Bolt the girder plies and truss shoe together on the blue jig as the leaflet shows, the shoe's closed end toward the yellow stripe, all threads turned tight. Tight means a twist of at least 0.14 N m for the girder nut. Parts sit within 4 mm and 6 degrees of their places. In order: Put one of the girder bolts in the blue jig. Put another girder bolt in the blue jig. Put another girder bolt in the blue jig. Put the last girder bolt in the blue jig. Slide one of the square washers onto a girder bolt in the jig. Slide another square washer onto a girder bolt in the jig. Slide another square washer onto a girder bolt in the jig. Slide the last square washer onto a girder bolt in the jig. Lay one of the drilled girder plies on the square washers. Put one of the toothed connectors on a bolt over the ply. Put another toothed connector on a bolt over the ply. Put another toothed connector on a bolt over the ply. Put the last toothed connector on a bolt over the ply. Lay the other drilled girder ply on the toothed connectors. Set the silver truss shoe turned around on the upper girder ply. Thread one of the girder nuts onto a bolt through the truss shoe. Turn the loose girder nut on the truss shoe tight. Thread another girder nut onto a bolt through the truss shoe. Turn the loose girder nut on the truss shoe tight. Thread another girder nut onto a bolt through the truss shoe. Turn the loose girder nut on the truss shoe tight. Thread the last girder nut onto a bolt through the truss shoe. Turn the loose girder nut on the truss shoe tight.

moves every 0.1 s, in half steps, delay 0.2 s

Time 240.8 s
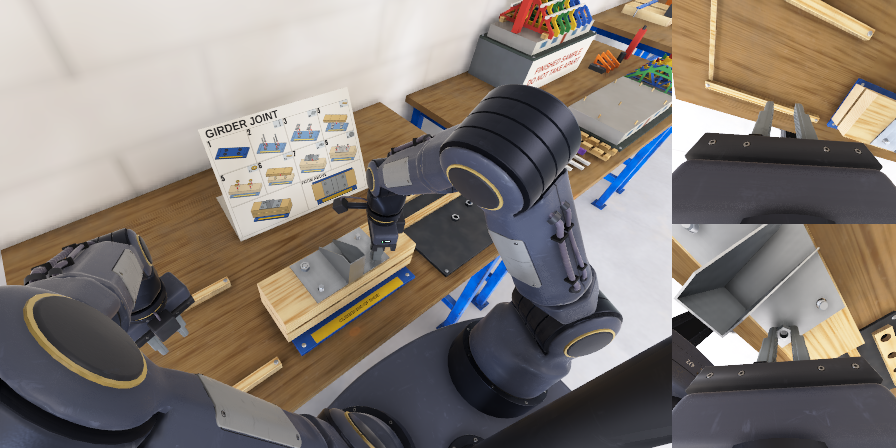C549 R527663371500600501492499600018e542549317 L436649311500600500560500580029e469542258

R502498498500500500500
hold
R502500498500492500500
R502500500500456500500
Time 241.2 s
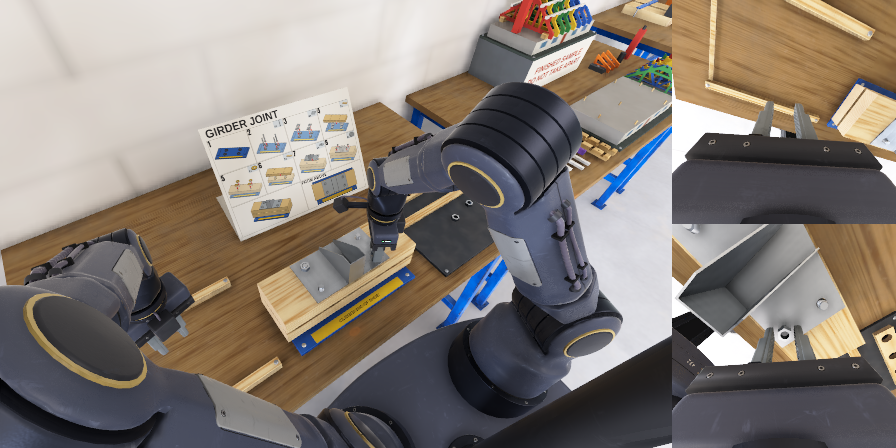C549 R527663371500600500492500600027e542548318 L436649311500600500560500580029e469542258

R504498501500414500500e528484529
R504498501500394500500
R502500498500388500500
R502500498500388500500
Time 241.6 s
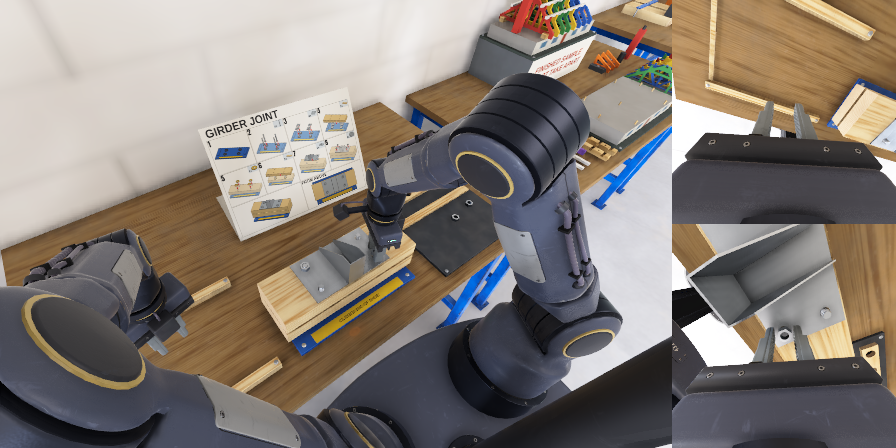C549 R527663371500600500462500593026e545547321 L436649311500600500560500580029e469542258

R502498498500388500500
R502498498500390500500
R502498500500390500500
R502498500498390500500
